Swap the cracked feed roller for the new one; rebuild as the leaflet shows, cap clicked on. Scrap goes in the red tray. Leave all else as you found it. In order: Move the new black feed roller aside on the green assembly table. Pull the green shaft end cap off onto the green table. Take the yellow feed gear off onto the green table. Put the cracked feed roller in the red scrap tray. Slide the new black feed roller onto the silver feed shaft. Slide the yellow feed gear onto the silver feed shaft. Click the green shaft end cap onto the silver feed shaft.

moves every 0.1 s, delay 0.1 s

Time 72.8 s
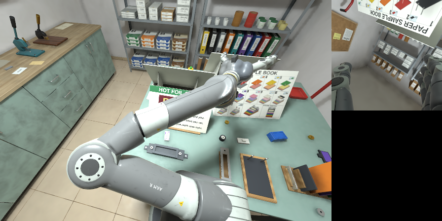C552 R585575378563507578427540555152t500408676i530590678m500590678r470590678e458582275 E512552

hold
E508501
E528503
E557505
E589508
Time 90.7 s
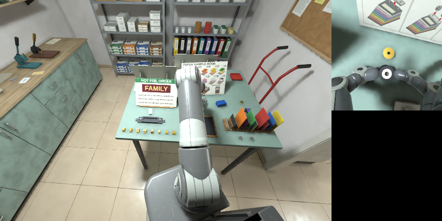C550 R558712455503593538597488521029t500473658i530625656m500525661r470625656e524583363 E480550

Rt500501499i500496503m500496498r500496503
Ri500493506m500496497r500493506
Rt500502499i500493506m500495498r500493506
Ri500492506r500492506
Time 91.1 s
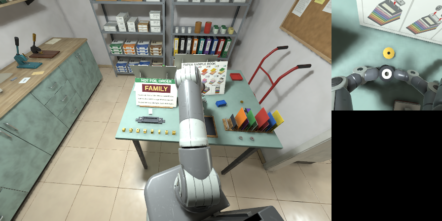C550 R558712455503593538597488522029t500473658i530620661m500524660r470620661e524583363 E480550

Ri500492506m500496499r500492506
hold
Ri500494504r500494504
R500498500
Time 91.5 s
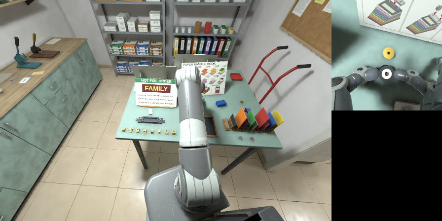C550 R558712455503593538597488522028t500473658i530612667m500524660r470612667e524583363 E480550

R500489500
R500479498i500497502r500497502
R499471492500502500500
R497466485500504501500
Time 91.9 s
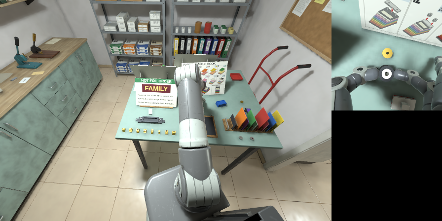C550 R558704454504593538597488520028t500473658i530607670m500524660r470607670e522577360 E480550

R495461478500505501500
R495458473499506501500
R494457471499507501500
R494458471499507501500
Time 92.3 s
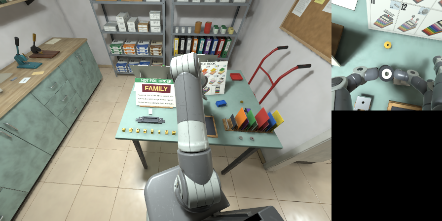C550 R556686443505592538599490511028t500473658i530607670m500524660r470607670e516560349 E480550

R494458471499507501500
R495458471499507501500
R495457471499507501500
R494457471498507501500
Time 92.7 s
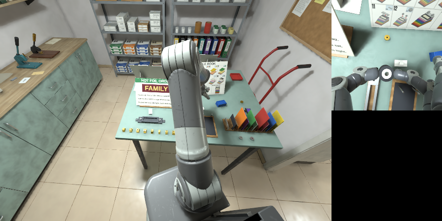C550 R554670432507592538600491502028t500473658i530607670m500524660r470607670e511549338 E480550

R494457471498507501500
R495458471499507500500
R495458471499507500500
R495458472499507501500
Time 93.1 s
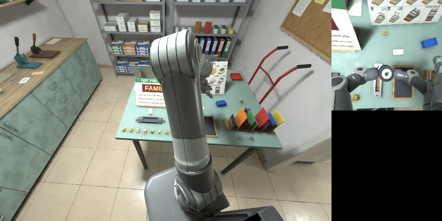C550 R552649417511593536599492490028t500473658i530607671m500524660r470607671e505535316 E480550

R495459473499506501500
R495463475498506501500
R496472481498505500500
R498482489499503500500
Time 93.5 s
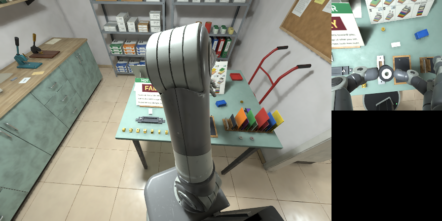C550 R550634408512593535598494482028t500473658i530607671m500524660r470607671e506529303 E480550

R499491495
R500497498499501500500
hold
hold
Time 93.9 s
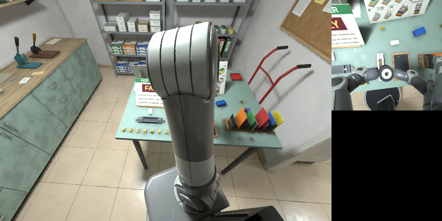C550 R550631405513593534598494480028t500473658i530607671m500524660r470607671e507527297 E480550

hold
B500500503
B500500509
B500500517
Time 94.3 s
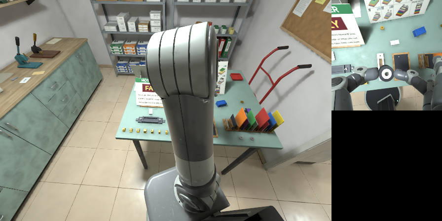C550 R550631405513593534598494480028t500473658i530607671m500524660r470607671e507527297 E480550

B501500524
R499500500 B501500530
B501500536
B501500542
